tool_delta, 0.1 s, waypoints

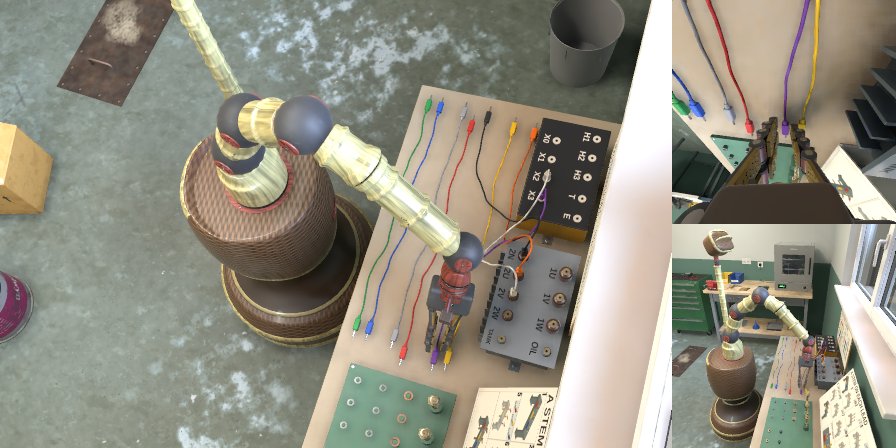R -64 1746 400, -24 86 -45, 96 14 -25, 19. Camera 1788, -15 92 37, 99 17 0

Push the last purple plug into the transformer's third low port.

R496500520499500499481
